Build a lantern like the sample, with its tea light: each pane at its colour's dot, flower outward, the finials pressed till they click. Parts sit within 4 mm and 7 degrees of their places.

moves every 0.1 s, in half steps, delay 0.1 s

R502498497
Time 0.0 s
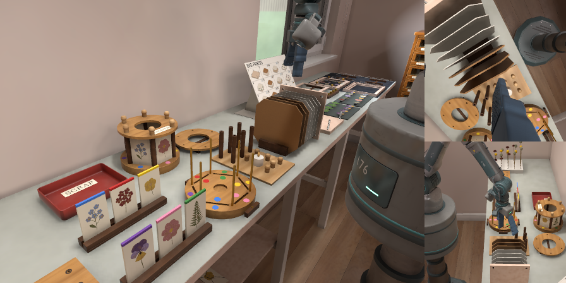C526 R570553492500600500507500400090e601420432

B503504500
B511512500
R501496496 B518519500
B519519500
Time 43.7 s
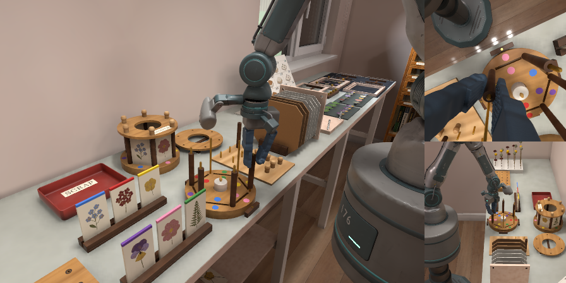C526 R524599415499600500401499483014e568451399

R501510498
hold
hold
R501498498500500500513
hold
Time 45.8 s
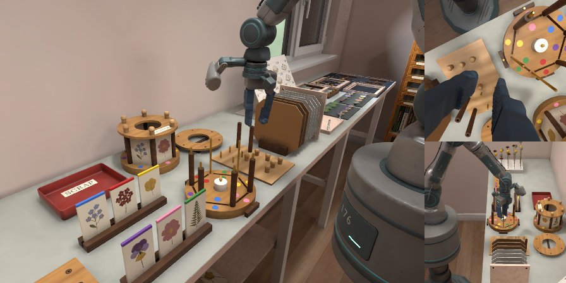C526 R528581453499600499401499484027e580448411

R516516599
R516520599
R516526596
R516536589
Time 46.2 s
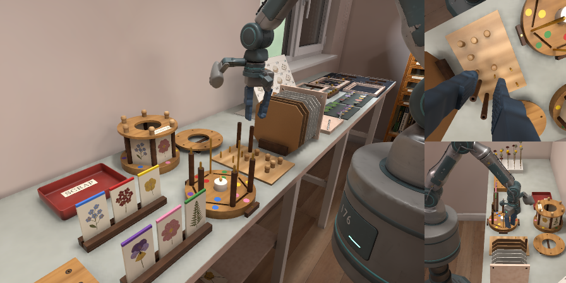C526 R531585472499600499401499484027e578453421

R514540578501500498500
R509538550
R504530525
R503516507
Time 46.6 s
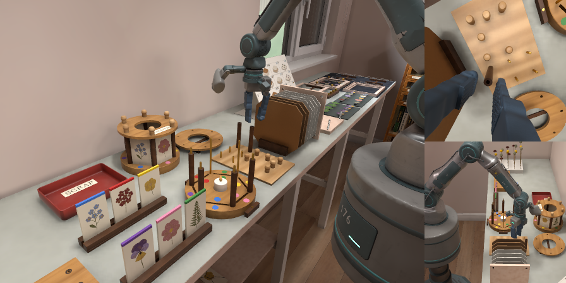C526 R533593486500600499401500483027e575461433

hold
hold
hold
R501514498502500501500
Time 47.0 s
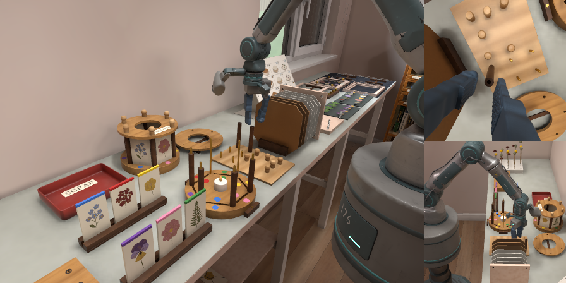C526 R533595487500600499401500483027e575462434

R501530498
R503538500
R503534500
R504528498
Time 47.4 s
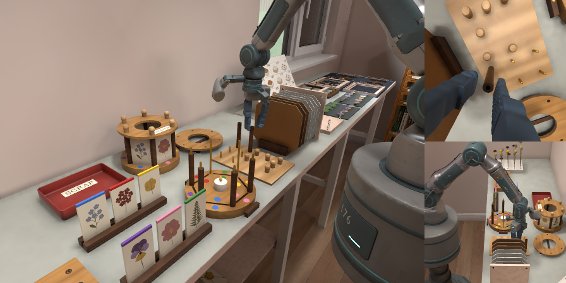C526 R533602487500600500401500483027e572466437

R505520496
R504510498
hold
hold
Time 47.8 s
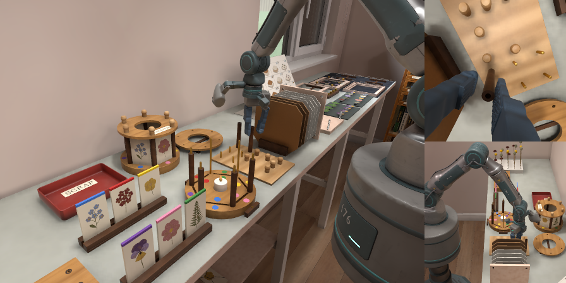C526 R533606487500600500401500483027e571468439

R503496500500502500473
hold
hold
hold
hold
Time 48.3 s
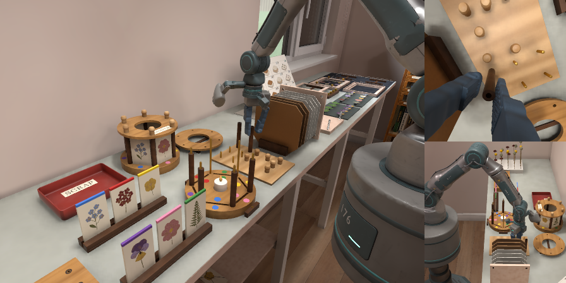C526 R533606487500600500401500484015e571468439

hold
R502494497
R502474497
R500452497
R497432493
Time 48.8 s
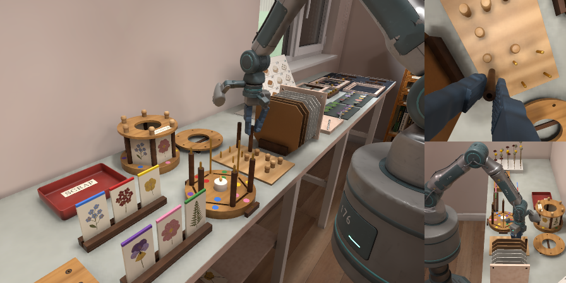C526 R533604487500600500401500484015e572467438

R492424487
R477422470
R464424450
R454432436
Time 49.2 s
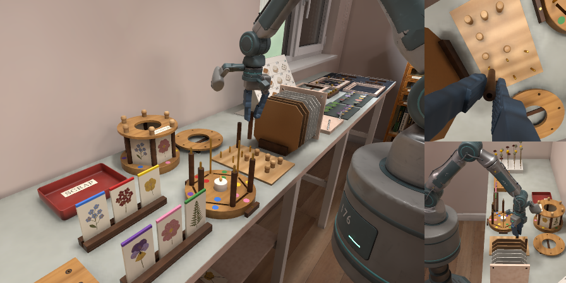C526 R531589484500600500401500484015e576459430

R451438431
R447444429
R445448429
R444454427
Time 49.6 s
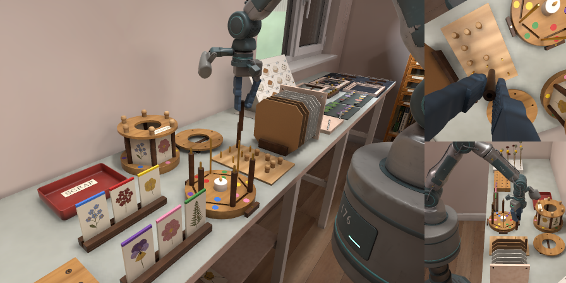C526 R520575470500600500401500484015e576453418

R444456424
R442460423
R440466421
R442480425
